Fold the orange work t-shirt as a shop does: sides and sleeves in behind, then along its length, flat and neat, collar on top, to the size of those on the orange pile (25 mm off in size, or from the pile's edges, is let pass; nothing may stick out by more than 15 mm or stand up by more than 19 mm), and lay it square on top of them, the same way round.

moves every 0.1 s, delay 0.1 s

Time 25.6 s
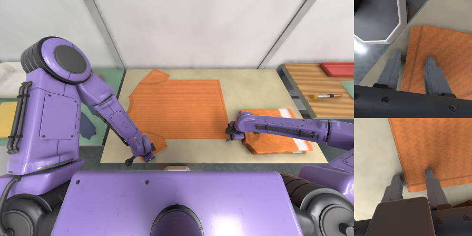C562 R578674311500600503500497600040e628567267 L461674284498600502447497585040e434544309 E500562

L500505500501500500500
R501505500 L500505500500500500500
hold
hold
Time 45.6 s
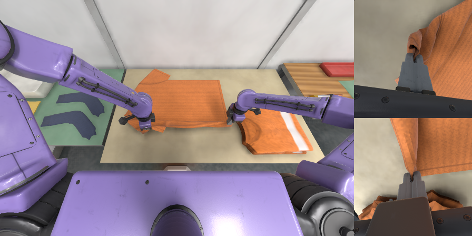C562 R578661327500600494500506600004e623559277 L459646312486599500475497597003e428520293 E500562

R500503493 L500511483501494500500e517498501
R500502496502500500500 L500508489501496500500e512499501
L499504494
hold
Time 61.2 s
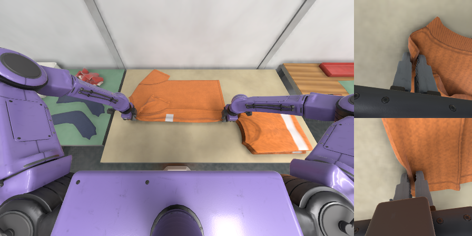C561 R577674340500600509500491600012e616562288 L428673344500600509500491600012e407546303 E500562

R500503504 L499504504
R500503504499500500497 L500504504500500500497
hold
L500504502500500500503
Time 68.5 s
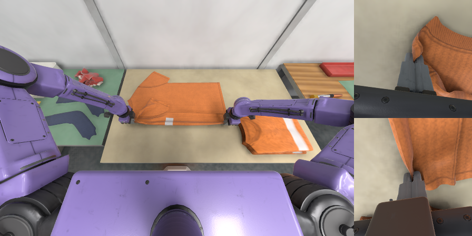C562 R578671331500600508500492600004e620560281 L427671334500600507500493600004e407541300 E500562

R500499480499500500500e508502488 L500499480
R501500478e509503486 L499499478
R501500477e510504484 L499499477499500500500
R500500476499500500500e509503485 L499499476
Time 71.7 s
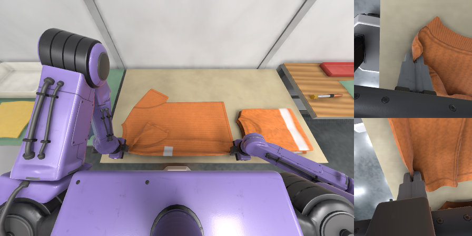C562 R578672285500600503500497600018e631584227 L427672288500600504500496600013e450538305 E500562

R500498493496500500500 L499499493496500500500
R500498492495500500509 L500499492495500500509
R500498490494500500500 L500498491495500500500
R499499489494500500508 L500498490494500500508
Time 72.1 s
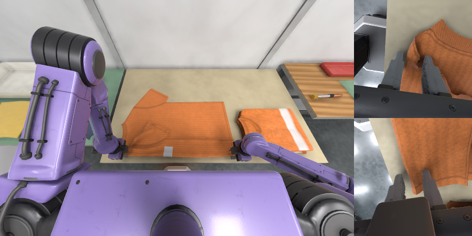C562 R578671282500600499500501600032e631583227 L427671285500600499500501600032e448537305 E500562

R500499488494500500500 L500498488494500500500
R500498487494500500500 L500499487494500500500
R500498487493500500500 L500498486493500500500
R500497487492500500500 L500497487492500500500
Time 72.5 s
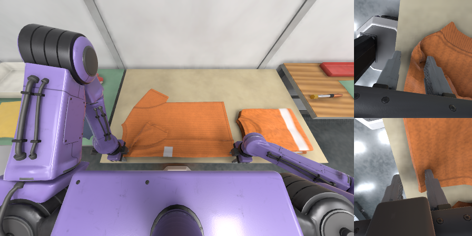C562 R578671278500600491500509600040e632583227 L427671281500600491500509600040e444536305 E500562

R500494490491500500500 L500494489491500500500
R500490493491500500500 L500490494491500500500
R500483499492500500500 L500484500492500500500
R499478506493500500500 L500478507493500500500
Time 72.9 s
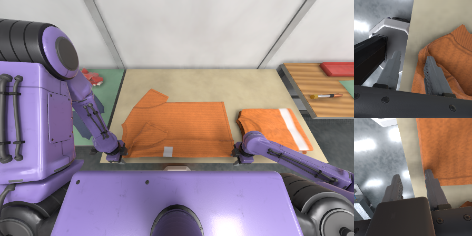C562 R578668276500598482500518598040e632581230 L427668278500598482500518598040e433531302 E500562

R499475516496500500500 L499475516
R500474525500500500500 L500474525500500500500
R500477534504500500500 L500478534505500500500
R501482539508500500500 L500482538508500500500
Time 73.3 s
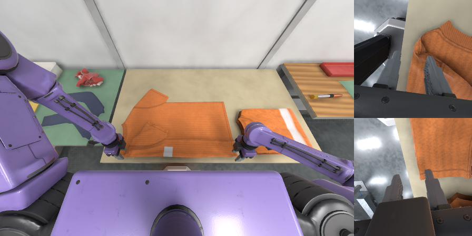C562 R578659283500598480500520598040e633578236 L427659286500598480500520598040e418522292 E500562

R501488538511500500500 L501487538510500500500
R500492533511500500500 L500492533511500500500
R500495522509500500500 L500496522508500500500
L500498511
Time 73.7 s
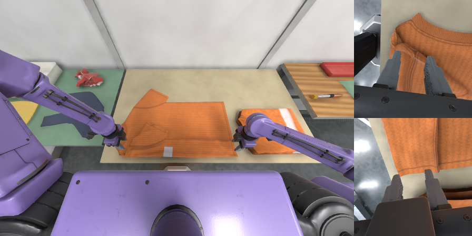C562 R578656294500600491500509600040e634576241 L427656297500600491500509600040e418519289 E500562

hold
L500500501501500500500
L500500500
hold
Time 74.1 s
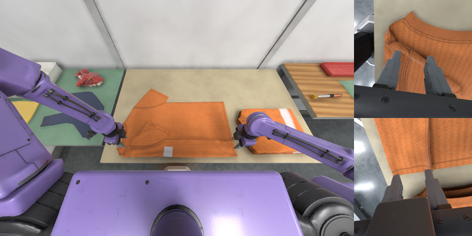C562 R578656295500600493500507600040e634576241 L427656298500600493500507600040e419518289 E500562

hold
B504500500
B517500500
B532500500
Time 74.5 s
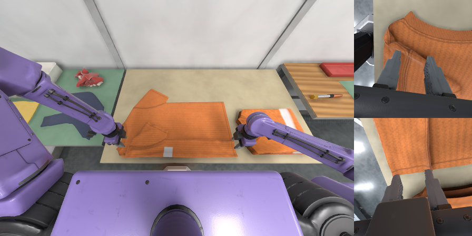C561 R578655296500600494500506600040e634576242 L427655299500600494500506600040e419519291 E500562

B542500500
B541500499
B531500499
B514500500
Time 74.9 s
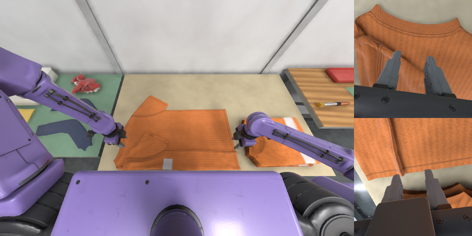C562 R578656294500600492500508600040e633576237 L427656296500600492500508600040e419518286 E500562

hold
hold
hold
hold
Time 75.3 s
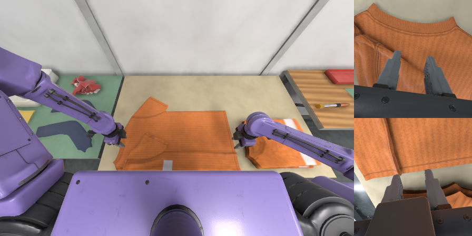C561 R578656296500600494500506600040e634576242 L427656299500600494500506600040e419519290 E500562

hold
hold
hold
hold
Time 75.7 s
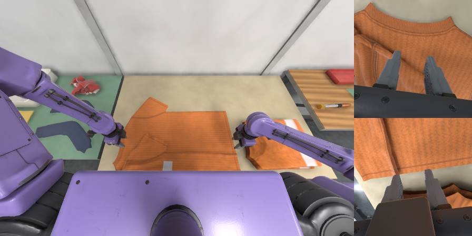C562 R578656295500600493500507600040e634576241 L427656298500600493500507600040e419518289 E500562

hold
hold
R500499508 L504499511500501500500
R499498514 L508498520500502500500
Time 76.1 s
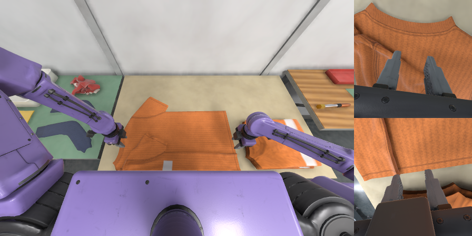C562 R578656295500600493500507600040e634576241 L427656298500600493501507600040e419518289 E500562

R499497521 L512497529500504500500
R499498525 L514498535500505500500
R499498529 L516498540500505500500
R499498531 L518498543501505500500
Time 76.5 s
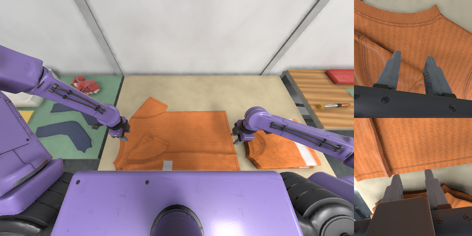C562 R578655303500600493500507600040e633569251 L432655309499600493505507600040e417521290 E500562

R499498532501500500500 L519499545501506499500
R499499534 L520499548501506499500
R499500536 L520500550501507499500
R498501537 L520501551501507500500
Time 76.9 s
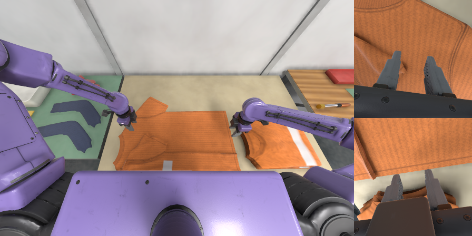C562 R578655314501600494500506600040e629562264 L438655325499600494513506599040e416527295 E500562

R498502537 L521503551501507500500
R499503537 L521503551501507500500
R499504537 L521504550501507499500
R499505537e486500525 L520505550501508499500
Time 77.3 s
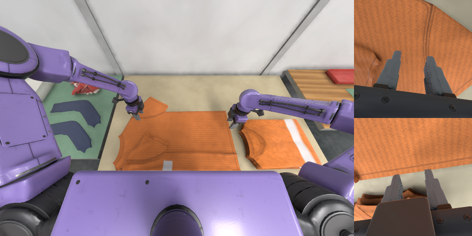C562 R578656327501600493500507600040e624558275 L445656342499600494521506598040e418535301 E500562

R499506535502500501500e485502524 L519507548501508499500
R499508533e485504523 L518508546501508500500
R499508532e485502521 L517509543501508500500
R500509530501500500500e485506521 L516509540501508500500
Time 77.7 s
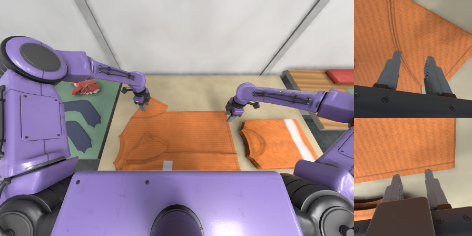C562 R577658338500600494500506600040e619559283 L451658358499600494530506595040e423546307 E500562

R499510528 L515510537501508500500
R499511525 L513511534501507500500
R499511522 L512512530502507499500
R500512519501500500500 L510512526502507499500
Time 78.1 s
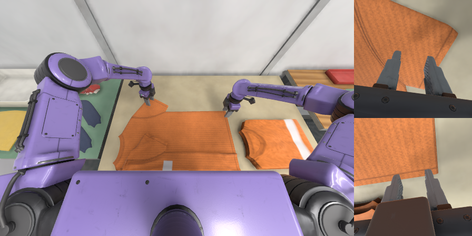C562 R577662347500600495500505600040e614562289 L456662370498600495538506592040e429557311 E500562

R500511516 L509512522502507500500
R500512514 L507512519501507500500
R500511511 L506512515501506500500
R500511509501500500500 L504512512501506500500
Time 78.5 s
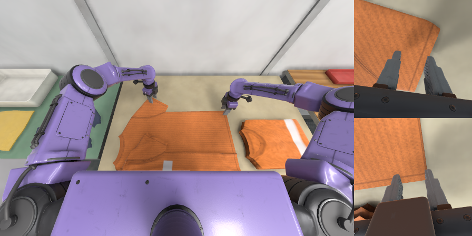C562 R577666352500600495500505600040e610564293 L459666376498600496545505589040e433566313 E500562

R500511507 L504511509501506500500
R500510505 L502510507501505500500
R500510503 L502509504501504500500
R500508501 L501509502501504500500
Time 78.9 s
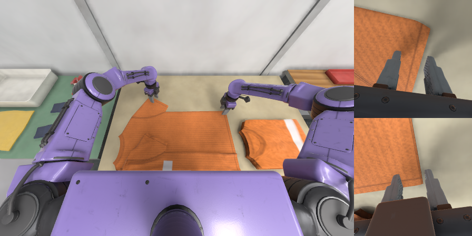C562 R577670354500600496500504600040e608567295 L460670379498600496551504586040e436572313 E500562

R500505501
R500503500
hold
hold
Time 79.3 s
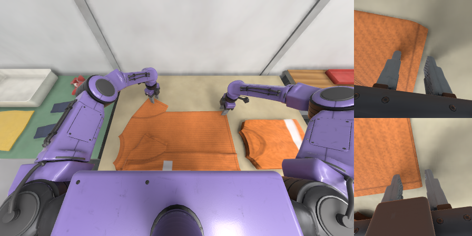C562 R577671354500600496500504600040e608567296 L460671379498600497553504585040e437573313 E500562

hold
R500502500 L500502500
R500504500 L500505500
R500506500 L500507500
R500506500 L500507501
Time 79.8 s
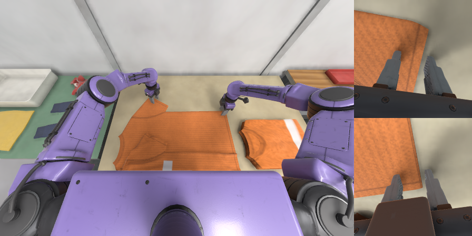C562 R577672354500600496500504600040e607568296 L460672379498600497553504585040e437574313 E500562

R500506500 L500506501
R500506500 L500506500
L500504500
R500503500500500500496 L500503499500500500495
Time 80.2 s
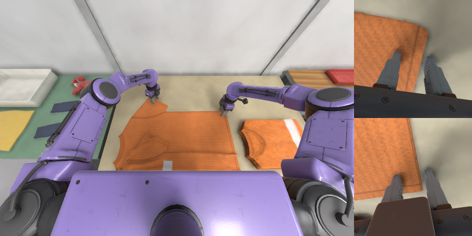C561 R577674355500600496500504600040e607569297 L460674380498600497553503585040e438576313 E500562

R500503499 L499503499
R500503498500500500495 L499503498499500500491
R500503497 L499503498
R500503497500500500496 L498503498500500500496
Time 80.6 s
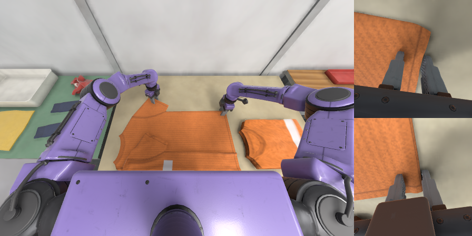C561 R577674354500600496500504600030e607569297 L460674380498600497553504585031e438576313 E500562

R500503496 L498503497
R500503497500500500496 L498503497500500500495
R500503496 L498503497
R500503497500500500495 L498503497500500500496
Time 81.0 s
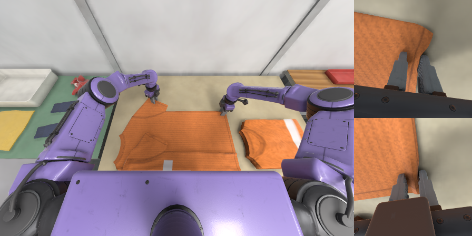C561 R577674353500600496500504600022e608568296 L459674379498600497553504585022e437575313 E500562

R501503496e504503497 L497503497
R501503497500500500496 L497504497500500500495
R501503496 L497503497
R500503496500500500496 L498504497500500500497
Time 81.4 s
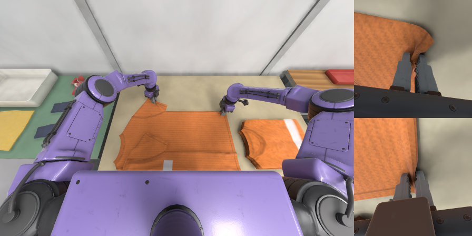C561 R577674352500600497500503600013e609568295 L459674378498600497553503585013e435573313 E500562

R500503496 L498504497
R500503496500500500497 L498504497499500500497
R501503496 L497504496
R501503497 L498504496
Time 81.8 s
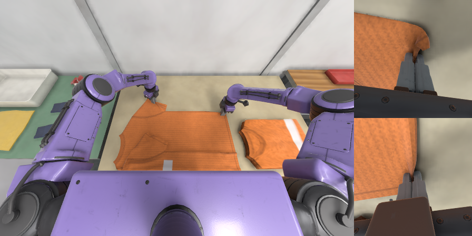C561 R577674351500600497500503600005e609568295 L458674377498600497553503585005e435572313 E500562

L498504497
R500503498
R500503498499500500509
R500503499499500500490
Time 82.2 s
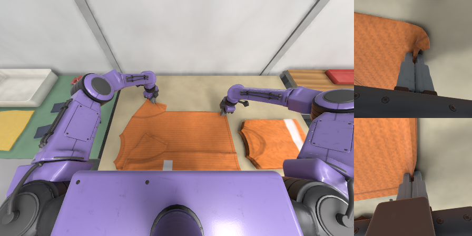C561 R577674351500600497500503600006e610568294 L458674376498600497553504585005e434572313 E500562

hold
hold
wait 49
Le496505500
Le491508499
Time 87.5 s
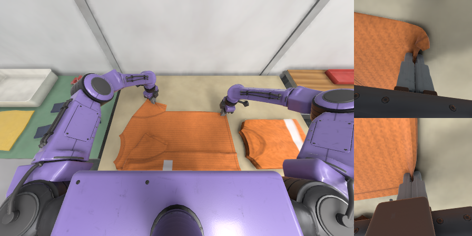C561 R577674351500600496500504600004e610568295 L458674376498600497553504585005e434572313 E500562

Le487511498
Le487512498
R500503499 L499502499500500500500e487509498
R500500498501500500500 L499498497502499501500e486498498
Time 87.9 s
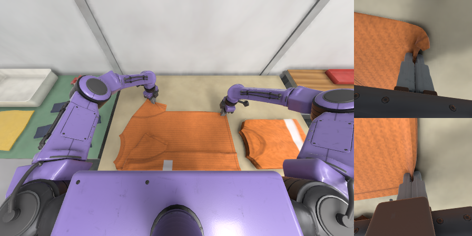C561 R577674351500600496500504600004e610568294 L458673376498600497553504585005e430575313 E500562

R500498497 L499494495503498502500
R500496496501500500500 L499490493504497502500
R500493496502500500500 L499487491504496502500
R500492495 L498485489504495502500
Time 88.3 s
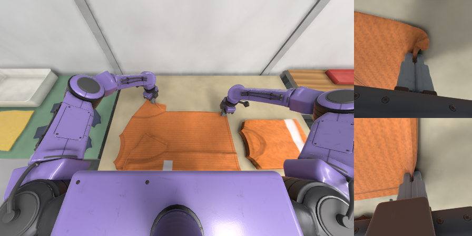C562 R577673349500600497500503600004e611567292 L457672374496600500551502586005e426570312 E500562

R500491495502500500500 L498484489505495502500
R500492494502500500500 L498484488505495502500
R500491494502500500500 L498484486505495503500
R500492493502500500500 L497484484505494503500
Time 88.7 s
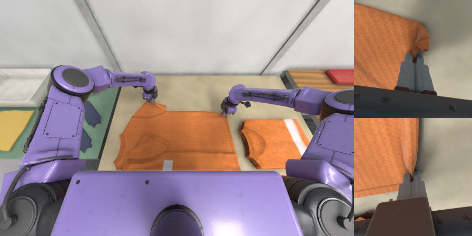C562 R577670348500600500500500600004e613564290 L457666370494600506546498589005e423560311 E500562

R500492492502500500500 L497484482504494503500
R500492491503500500500 L497485481504493502500
R500492490 L497485479504493502500
R500492490503500500500 L497486478505493502500
